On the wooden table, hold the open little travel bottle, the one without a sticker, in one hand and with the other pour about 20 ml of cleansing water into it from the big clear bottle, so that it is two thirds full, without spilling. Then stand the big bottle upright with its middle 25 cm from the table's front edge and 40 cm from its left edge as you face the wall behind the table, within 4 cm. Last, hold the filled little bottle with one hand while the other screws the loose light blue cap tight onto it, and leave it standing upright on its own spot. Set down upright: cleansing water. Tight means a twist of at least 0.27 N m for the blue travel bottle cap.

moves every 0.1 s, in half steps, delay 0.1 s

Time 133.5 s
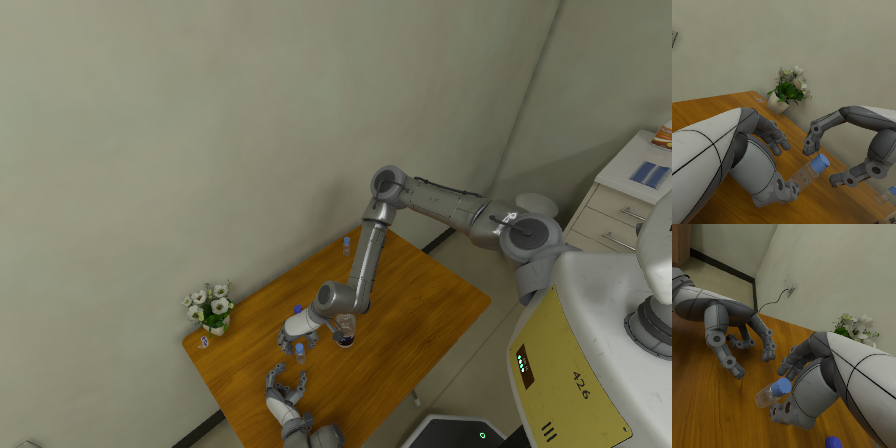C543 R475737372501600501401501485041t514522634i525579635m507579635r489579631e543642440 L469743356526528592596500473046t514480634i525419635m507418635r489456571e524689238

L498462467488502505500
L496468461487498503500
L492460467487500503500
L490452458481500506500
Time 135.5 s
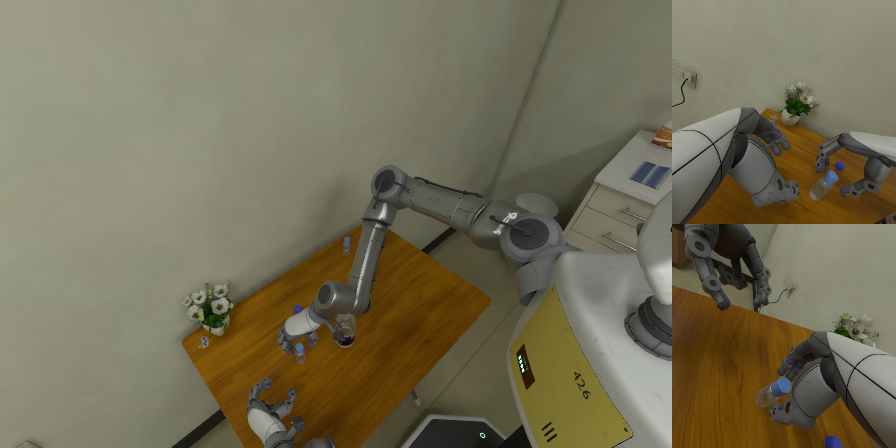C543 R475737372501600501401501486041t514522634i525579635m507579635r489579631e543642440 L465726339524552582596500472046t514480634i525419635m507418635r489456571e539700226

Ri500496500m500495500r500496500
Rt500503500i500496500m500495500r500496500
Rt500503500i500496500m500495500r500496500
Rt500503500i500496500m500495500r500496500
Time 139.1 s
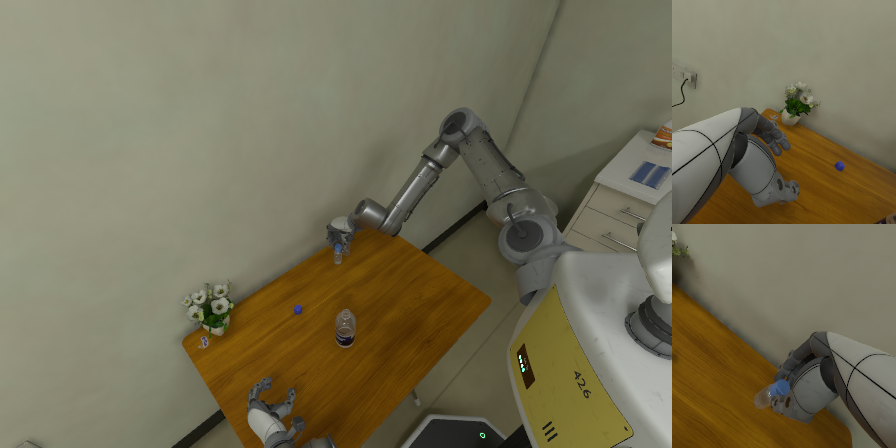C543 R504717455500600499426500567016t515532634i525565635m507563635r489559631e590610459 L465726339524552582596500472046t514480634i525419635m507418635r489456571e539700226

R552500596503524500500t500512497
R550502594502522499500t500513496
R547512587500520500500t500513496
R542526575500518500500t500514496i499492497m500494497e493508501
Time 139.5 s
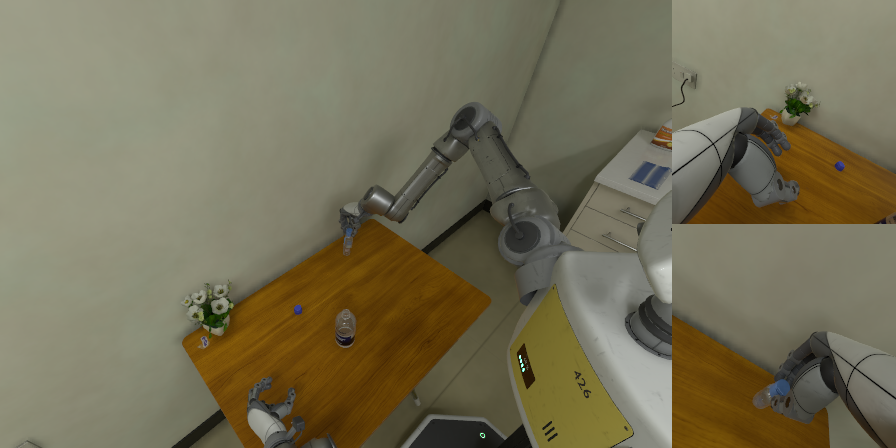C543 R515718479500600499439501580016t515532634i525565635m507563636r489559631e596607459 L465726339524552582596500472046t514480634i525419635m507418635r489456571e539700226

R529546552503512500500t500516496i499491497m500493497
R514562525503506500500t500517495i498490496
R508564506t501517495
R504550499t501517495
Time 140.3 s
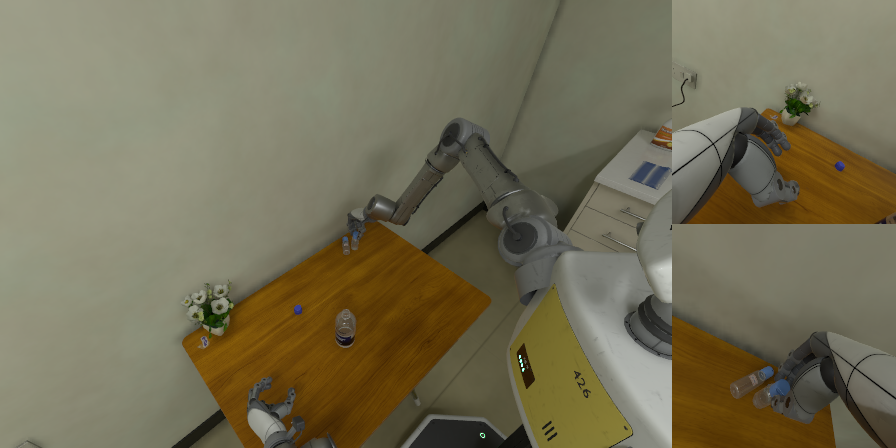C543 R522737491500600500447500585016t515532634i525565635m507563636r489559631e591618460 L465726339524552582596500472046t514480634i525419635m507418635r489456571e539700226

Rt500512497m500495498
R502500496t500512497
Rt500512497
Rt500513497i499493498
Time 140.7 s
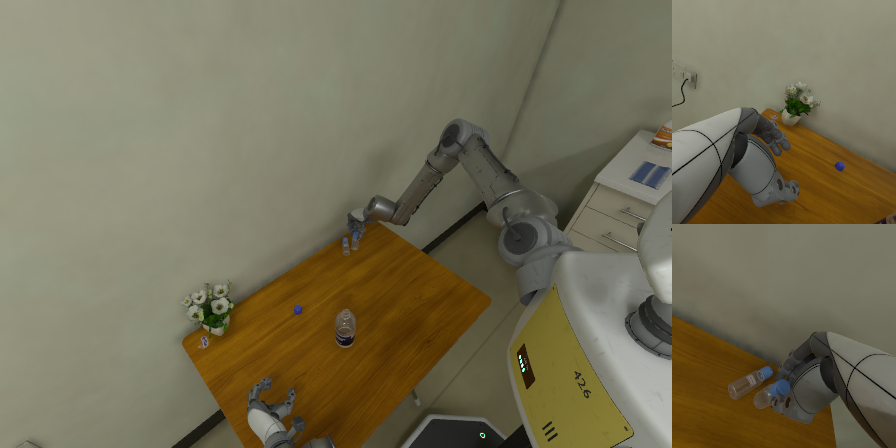C543 R522737491500600500447500585016t515532634i524565635m506563635r489559631e591618460 L465726339524552582596500472046t514480634i525419635m507418635r489456571e539700226

Rt500514496m500494497
Rt500516496i499492497
Rt500517495i499490497m500493497
Rt500517495
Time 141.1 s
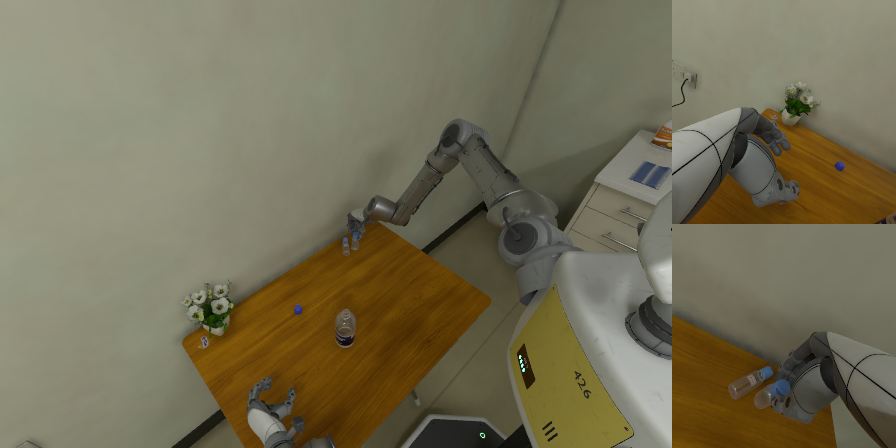C543 R522737491500600500447500585016t516532634i524565635m507563635r489559631e591618460 L465726339524552582596500472046t514480634i525419635m507418635r489456571e539700226

Rt500517495
Rt500517495
Rt500517495
Rt500517495
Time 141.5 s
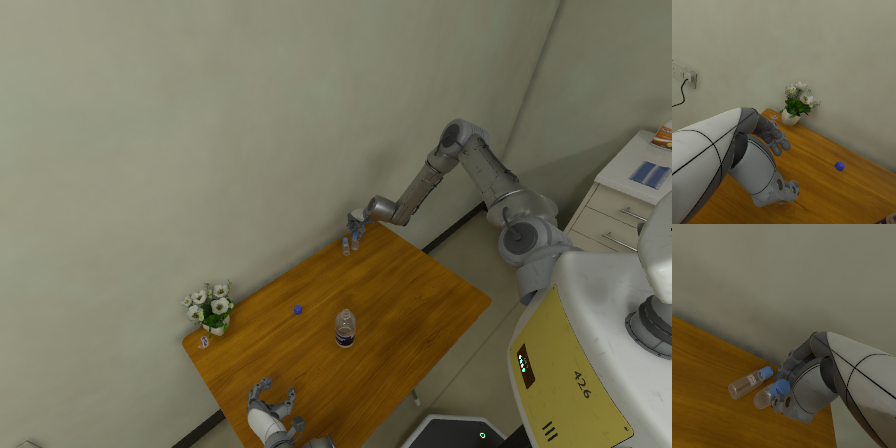C543 R522737491500600500447500585016t516532634i525565635m507563635r489559631e591618460 L465726339524552582596500472046t514480634i525419635m507418635r489456571e539700226

Rt500517495
Rt500517495
Rt500517495
Rt500517495
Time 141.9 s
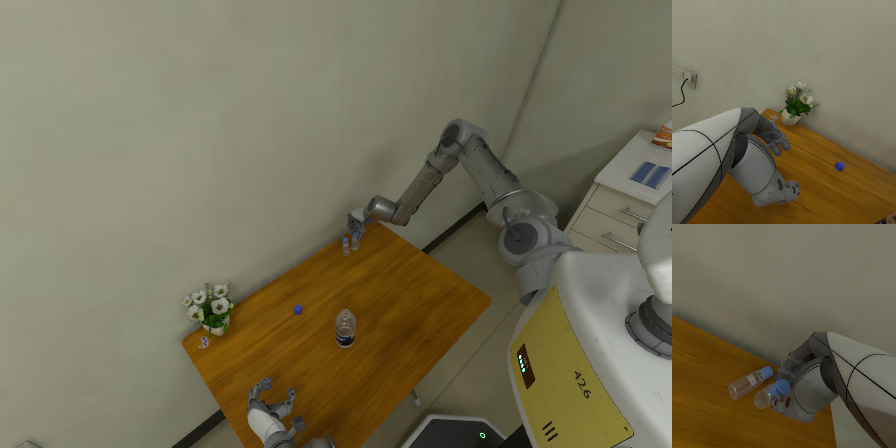C543 R521737491500600500447500585016t516532634i525565635m507563635r489559631e591618460 L465726339524552582596500472046t514480634i525419635m507418635r489456571e539700226

Rt500517495
R506490500t500517495
R512478505t500517495
R527476516t499514496i499492497
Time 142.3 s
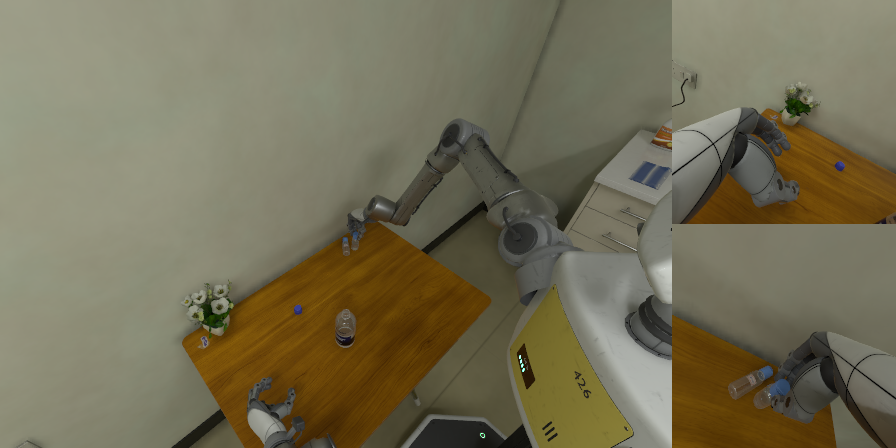C543 R522737491500600500447500585016t516532634i525565635m507563635r489559631e591618460 L465726339524552582596500472046t514480634i525419635m507418635r489456571e539700226

R546484529t499511497i499493497m500494497
R557494535t499511497
R556498536t499511497i499494498
R545502527t499512497
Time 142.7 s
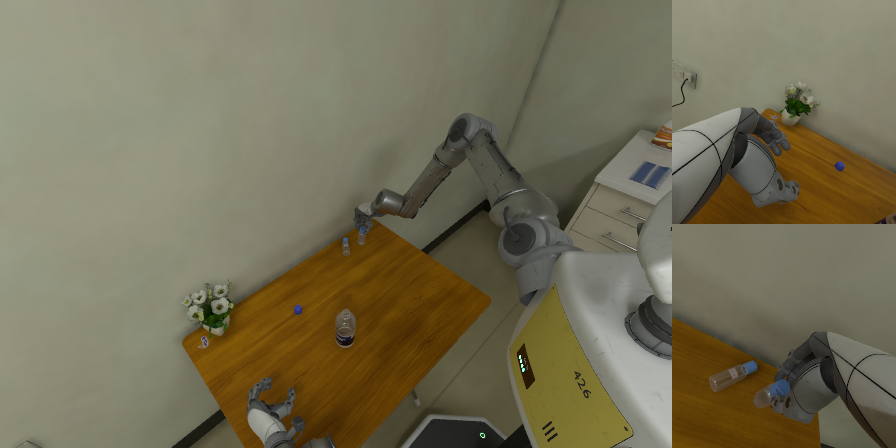C543 R530734496500600500447500585016t515531634i525565635m507563635r489559631e596614460 L465726339524552582596500472046t514480634i525419635m507418635r489456571e539700226

R531506518t499512497
R518512508t499512497
R508514503t499512497
R504510502t499512497
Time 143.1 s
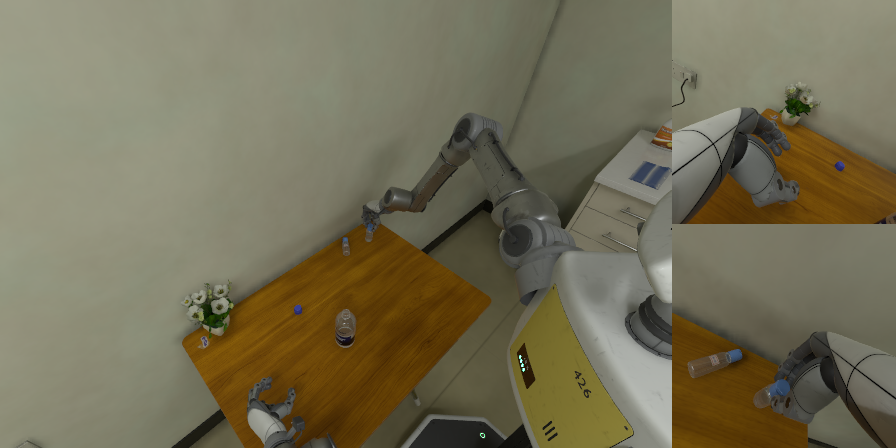C543 R537736501500600500447500585016t515531634i525565635m507563635r489559631e599614460 L465726339524552582596500472046t514480634i525419635m507418635r489456571e539700226

R502502499t499512497
Rt499512497
Rt499514496i498493497
Rt500516495i498492497m499493497
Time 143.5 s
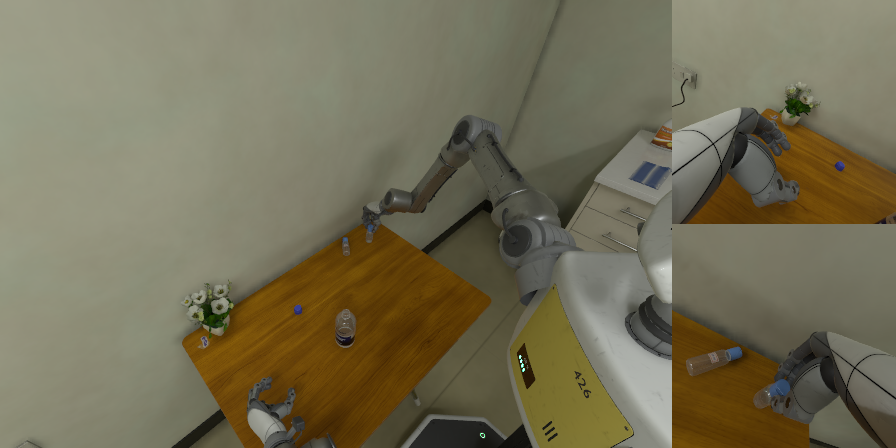C543 R537737501500600500447500585016t515531634i525565635m507563635r489559631e598615461 L465726339524552582596500472046t514480634i525419635m507418635r489456571e539700226

Rt500516496
Rt500516495
Rt500517495i499491497
Rt500512497i499494498m500495498
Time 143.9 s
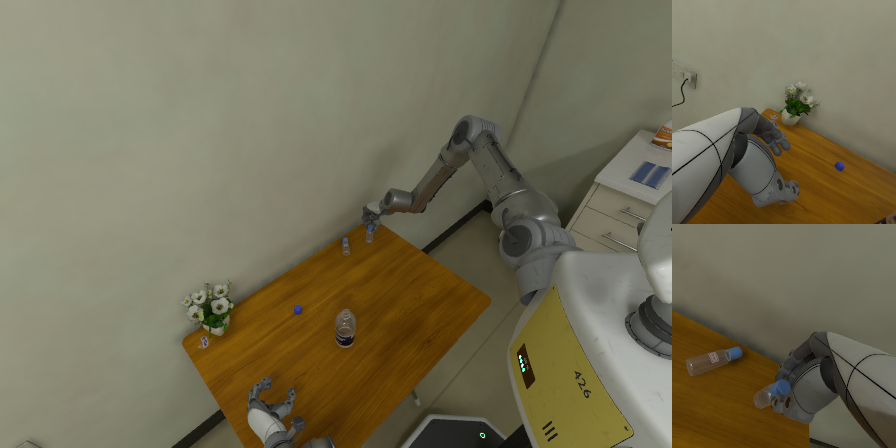C543 R537737501500600500447500585016t516532634i524565635m506563635r489559631e598615461 L465726339524552582596500472046t514480634i525419635m507418635r489456571e539700226

Rt500503499i500498499m500498499
Rt500499500i500501500m500501500
Rr500501500
Rt500499500i500501500m500501500r500502500
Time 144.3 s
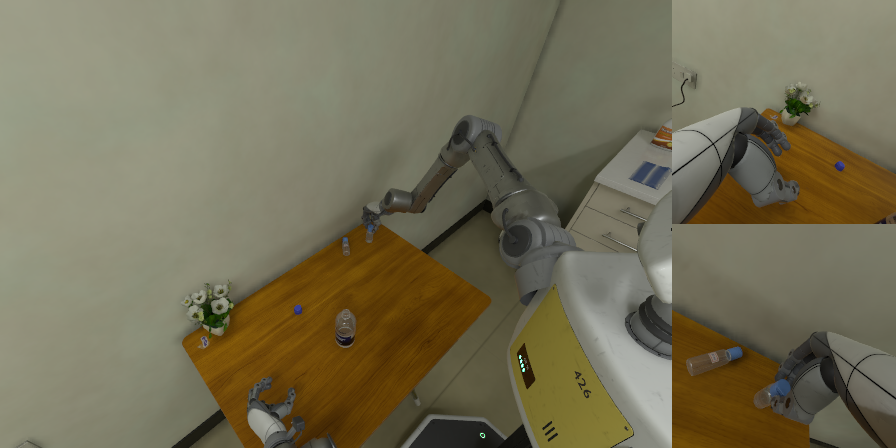C543 R537737501500600500447500585018t515531634i525566635m506563635r489559631e598615461 L465726339524552582596500472046t514480634i525419635m507418635r489456571e539700226

Ri500501500m500501500
Rt499497500i500503500m500504500r500504500
Rt499494500i500509500m500511500r500510500
Rt499494500i500509500m500512500r500513500
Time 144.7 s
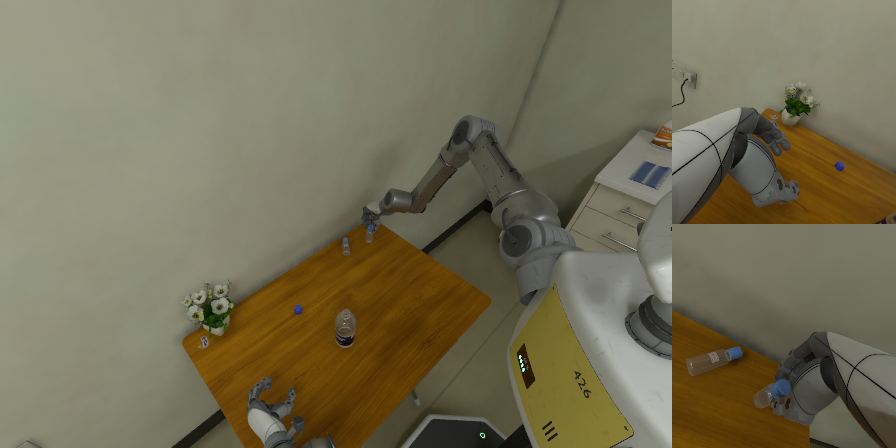C543 R537737501500600500447500585021t515529634i525568635m506565635r489561631e598615461 L465726339524552582596500472046t514480634i525419635m507418635r489456571e539700226

Rt499497500m500508500r500513500
hold
Rt500501500
R502494499
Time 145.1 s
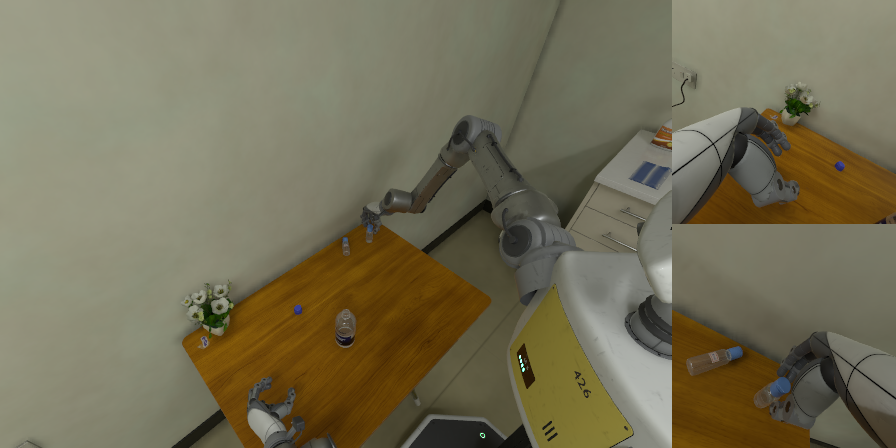C543 R537737501500600500447500585037t514524634i525577635m506577635r489576631e598615461 L465726339524552582596500472046t514480634i525419635m507418635r489456571e539700226

R502482499
R503466497
R503448497
R503440497
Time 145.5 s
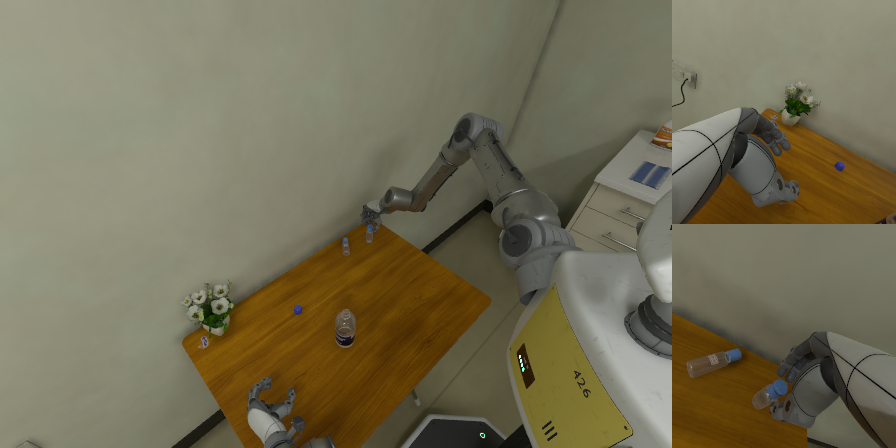C543 R537734501500600500447500585036t514525634i525577635m506577635r489577631e599612460 L465726339524552582596500472046t514480634i525419635m507418635r489456571e539700226

R503450500
R503466500
R502482499
hold
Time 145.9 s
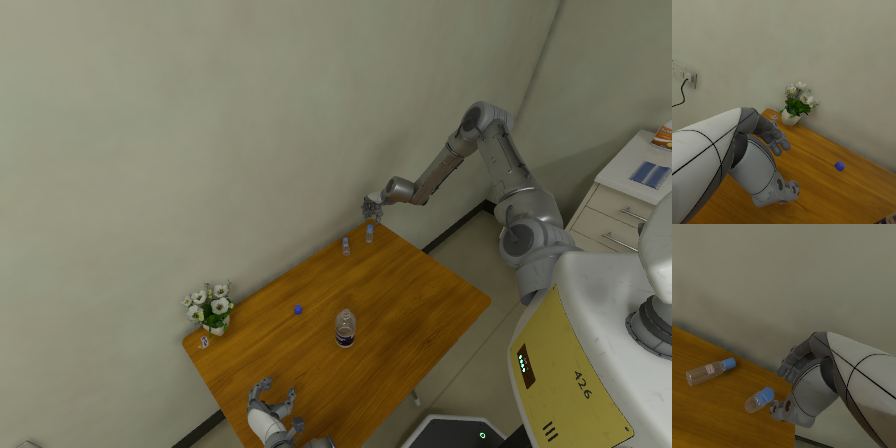C543 R537724501500600500447500585036t514525634i525577635m506577635r489577631e602605459 L465726339524552582596500472046t514480634i525419635m507418635r489456571e539700226

hold
hold
Rt500498500i500502501
Rt498491502i500511503m500507501r499493497
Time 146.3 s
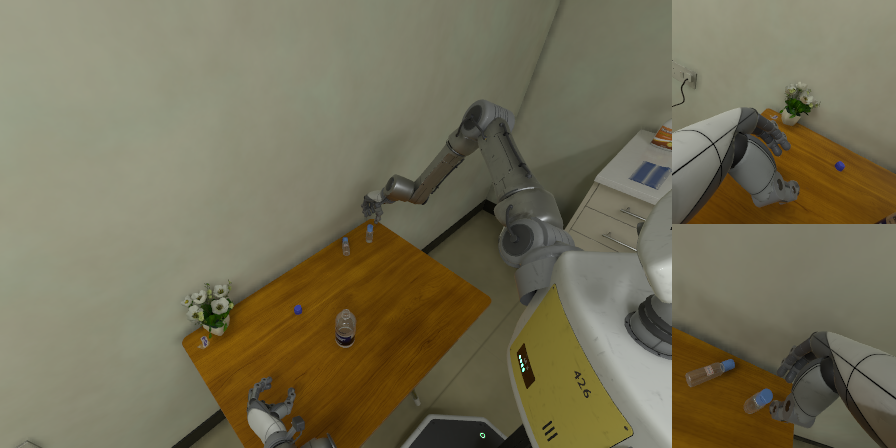C543 R537723501500600500447500585036t514525634i525577635m506577635r489577631e603604459 L465726339524552582596500472046t514480634i525419635m507418635r489456571e539700226

Rt496478502i501524502m500519502r499476484
Rt496475500i501526500m500529501r500467461
Rt496475497i500523497m500528499r501477452
Rr501491465
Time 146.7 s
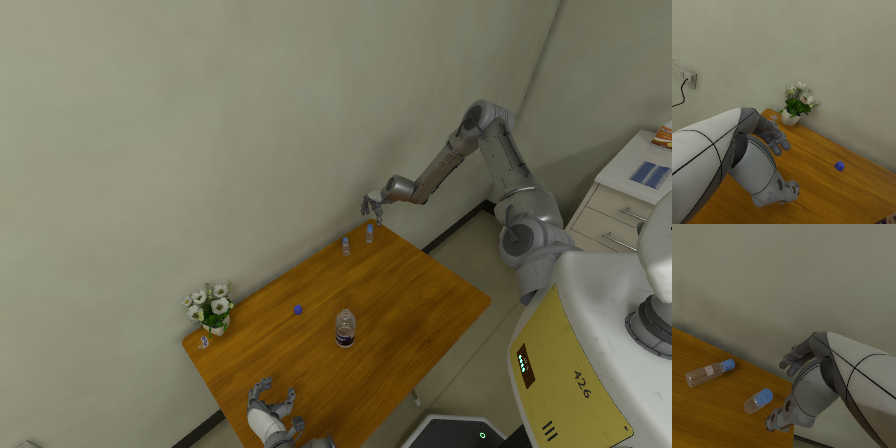C543 R537723501500600500447500585076t511505636i526600637m507595637r488552612e603604459 L465726339524552582596500472046t514480634i525419635m507418635r489456571e539700226

Rr500501483
Rr500500491
Rt500502501i500499501
R499498496500498500500t501506501i500494501m500496500
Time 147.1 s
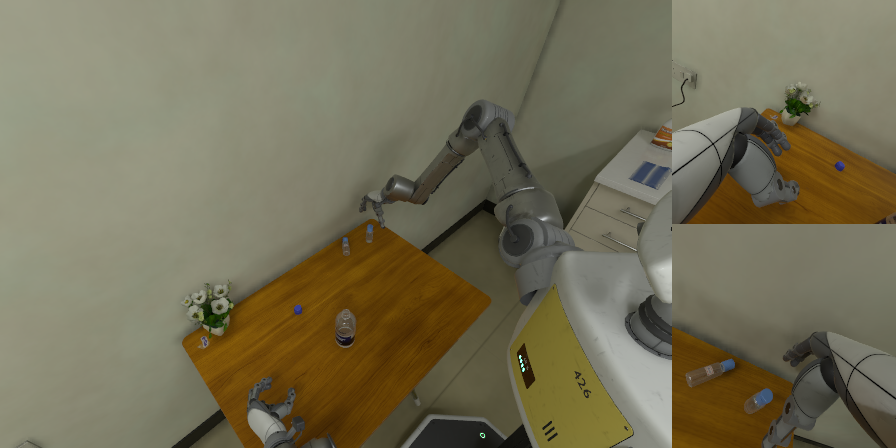C543 R537723501500600500447500585104t509490633i525612635m507613635r489544575e603604459 L465726339524552582596500472046t514480634i525419635m507418635r489456571e539700226

R495498491500492500500t501509501i500490501m500493500
R490498485501484502500t502510501i500491500m500490500
R484500479503478503500t501507500m500490500
R480500475503472503500i501496499m500489500
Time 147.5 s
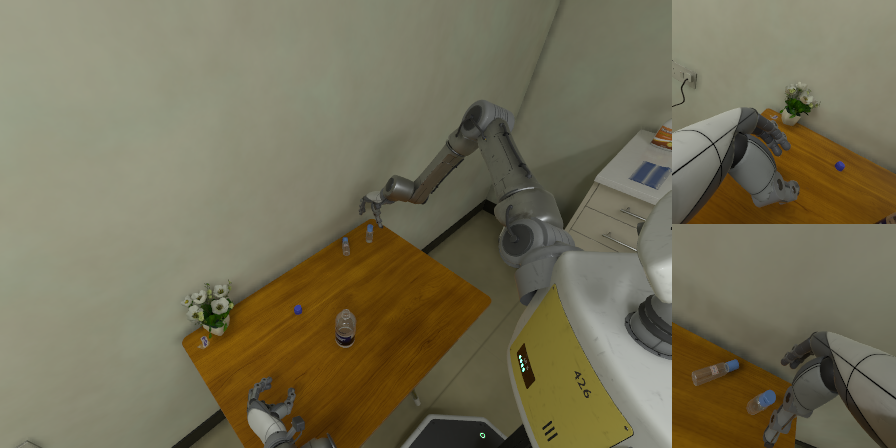C543 R536723500500600500444500583093t510496634i525603637m507607635r489543571e602605459 L465726339524552582596500472046t514480634i525419635m507418635r489456571e539700226

R475500471504468502500i501493499m500489500
R477502470503466500500t498487498i500490500m500489500
R475502471501466502500i500490500m500489500
R475504474503468503500i500490500m500489500
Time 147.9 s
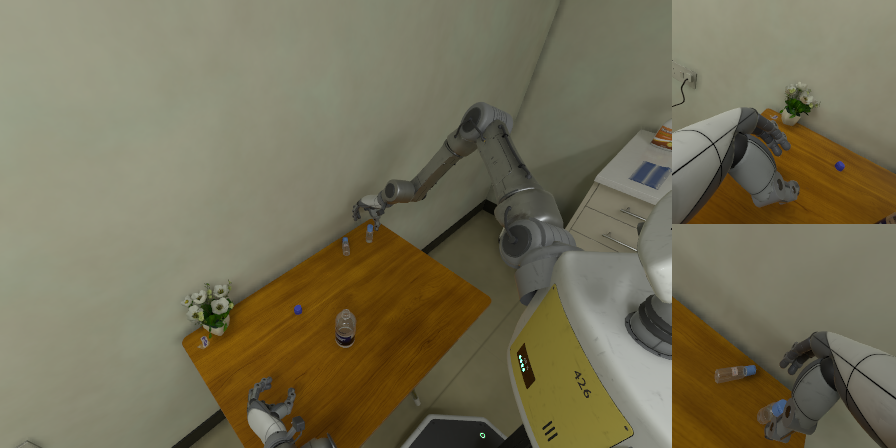C543 R531724495499600503427497569076t511502634i526595635m507593635r489543571e602606459 L465726339524552582596500472046t514480634i525419635m507418635r489456571e539700226

R477508477501472502500i500490500m500495500
R480510480501474502500i500495500m500495500
R481510485501476502500t500504501i500499500m500499500
R485510489501480502500t501510502i500499499m500497499r500500499
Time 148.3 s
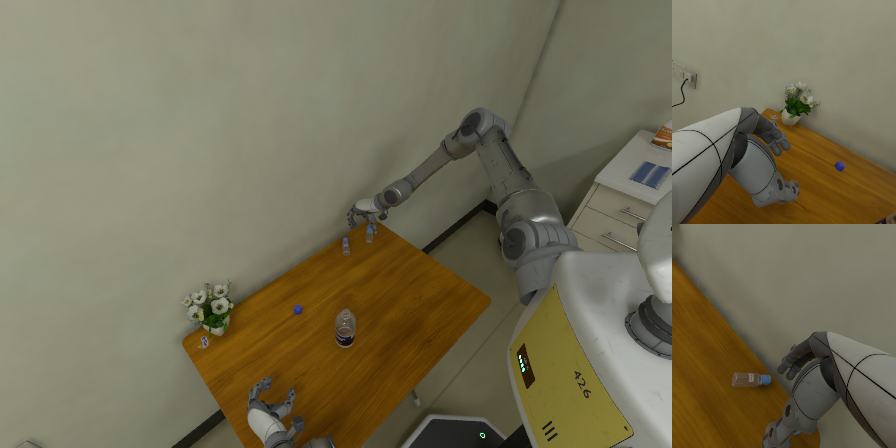C543 R525726490497600504414495550076t509490633i526582636m506582635r489543571e603612460 L465726339524552582596500472046t514480634i525419635m507418635r489456571e539700226

R489506494501482502500t501504501i500498500m500499500r501500500
R485508495501478502500t501504500
R476514494503470503500t501504499
R475522495504468505500t501508500
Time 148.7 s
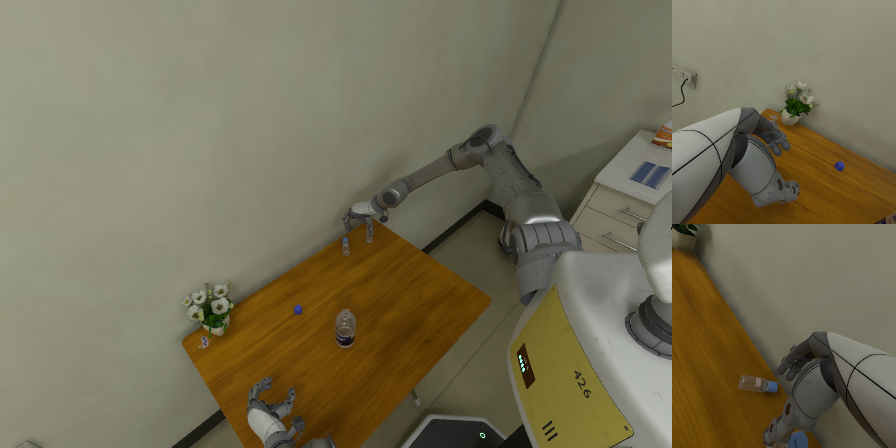C543 R522729488496600505406494534067t510497634i526580635m506580635r490543571e612626461 L465726339524552582596500472046t514480634i525419635m507418635r489456571e539700226

R473524497504468505500t502509500r499500500
R473522497504468502500t502510500
R478522496504470502500t502511500
R482516495503478503500t502511500
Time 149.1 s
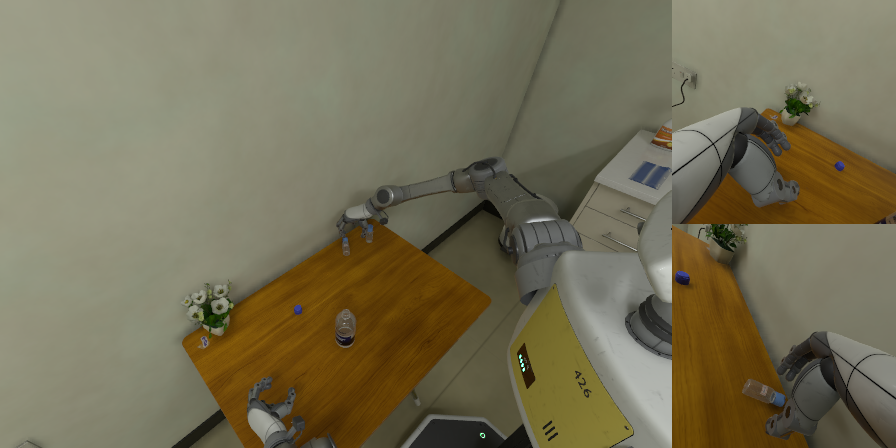C543 R517734488493600506401492513058t511506634i526580636m506580635r489543571e617649457 L465726339524552582596500472046t514480634i525419635m507418635r489456571e539700226

R489510496503486503500t502511500
R495502497501492502500t500504500i500498500m500498500
R500500497t500507499i500495499m500496499r500501497
Rt500502500i500501500m500501500r501500500
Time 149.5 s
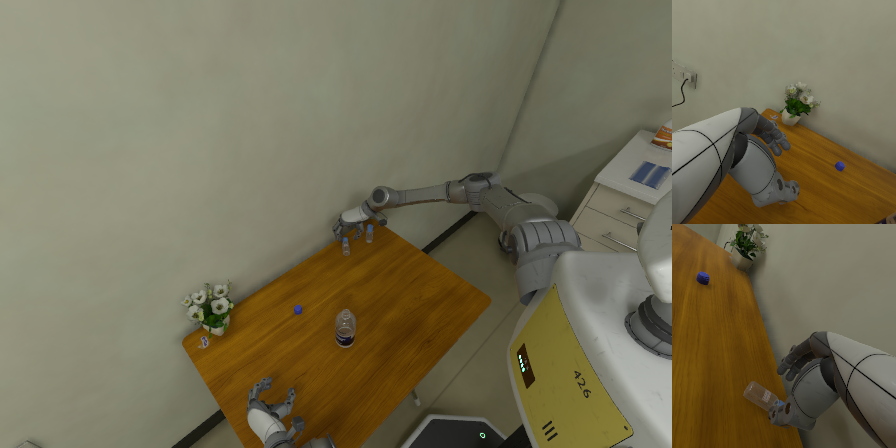C543 R513738488491599506400491498044t513519634i526580636m506580635r489543571e615658455 L465726339524552582596500472046t514480634i525419635m507418635r489456571e539700226

Ri500502500m500502500r500500501
hold
R499506498502500499500
R496520501502498496500
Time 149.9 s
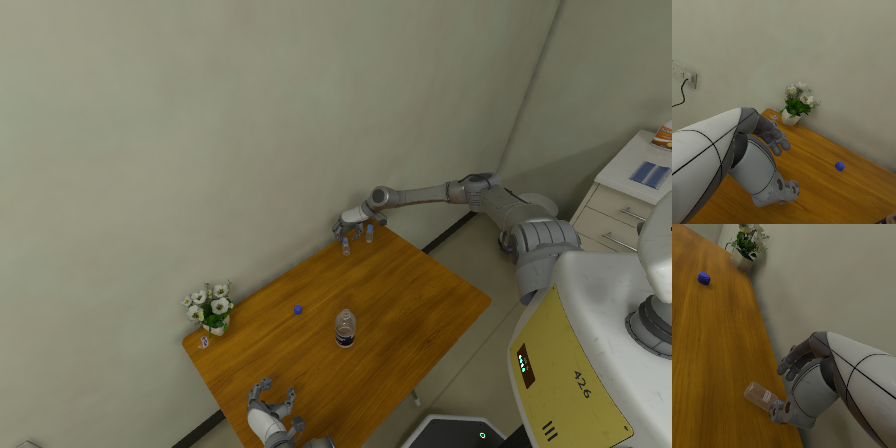C543 R513738488491599506400491498042t514522634i526579635m506579635r489543571e614658455 L465726339524552582596500472046t514480634i525419635m507418635r489456571e539700226

R494532502500498494500
R494540502502500493500
R496538501
R497530500502500499500
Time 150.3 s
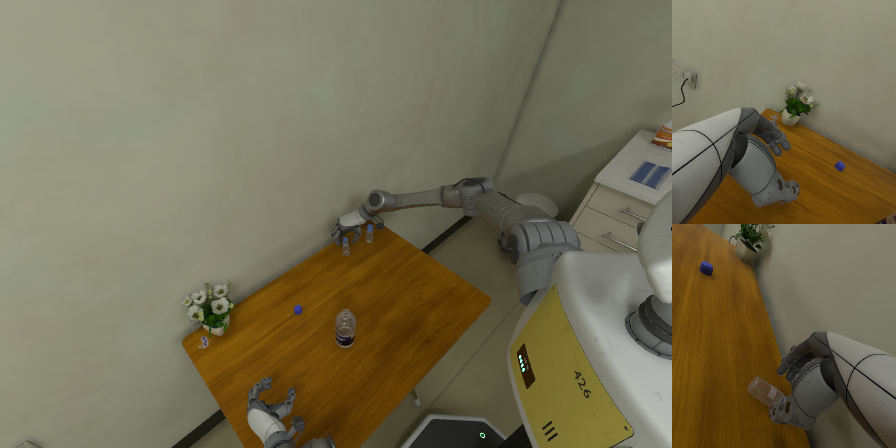C543 R512745489495600507400495497042t514521634i526579635m506580635r489544572e609662454 L465726339524552582596500472046t514480634i525419635m507418635r489456571e539700226

R502522499
R502516499502500499500
R503512497
hold
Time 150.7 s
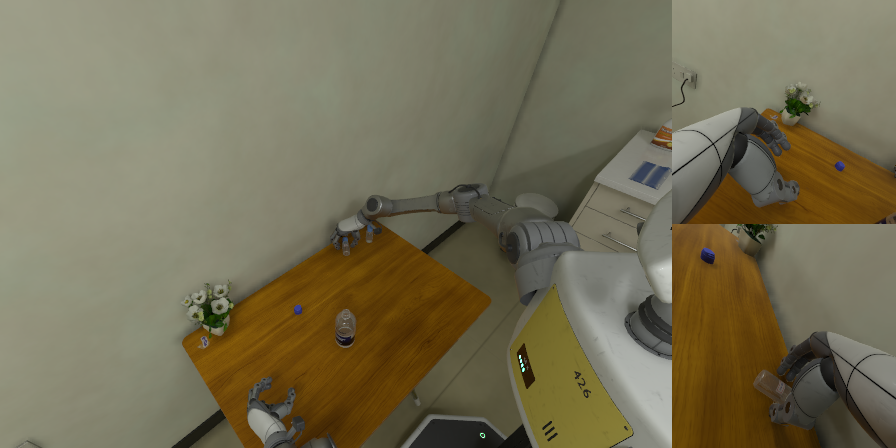C543 R511750489496600507400496497042t514522634i526579635m506580635r489544572e607666452 L465726339524552582596500472046t514480634i525419635m507418635r489456571e539700226

hold
hold
hold
hold
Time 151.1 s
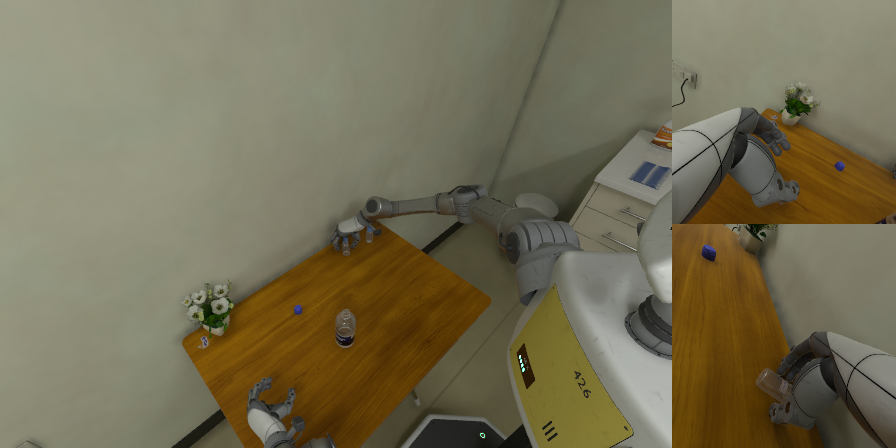C543 R511752489496600507400496497042t514522634i526579635m506580635r489544572e607667452 L465726339524552582596500472046t514480634i525419635m507418635r489456571e539700226

R500496500
hold
R502496499
hold
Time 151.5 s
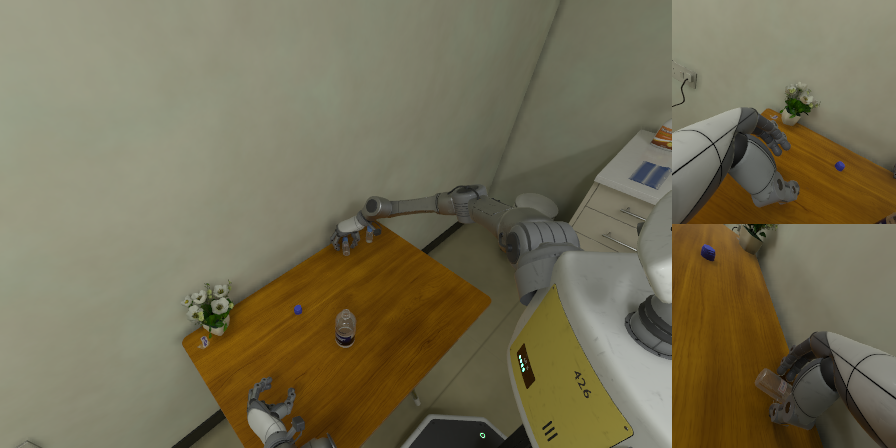C543 R511752489496600507400496497042t514522634i526579635m506580635r489544572e606667452 L465726339524552582596500472046t514480634i525419635m507418635r489456571e539700226

hold
Rt500502500i500498500m500498500
Rt501505500i500495500m500495500
Ri500495500
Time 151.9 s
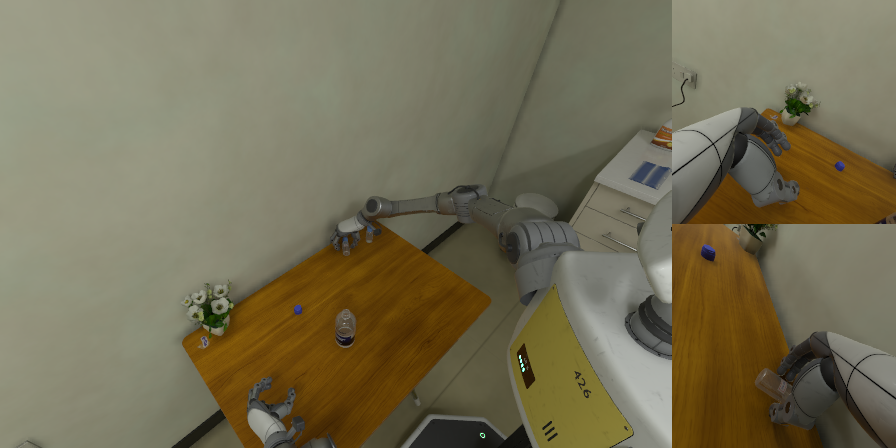C543 R511751489496600507400496497041t514522634i526579635m506579635r489544572e606666452 L465726339524552582596500472046t514480634i525419635m507418635r489456571e539700226

Rt501504500i500495500m500495500
Rt501504500i500495500m500495500
Ri500495500m500495500
Rt501504500i500495500m500495500
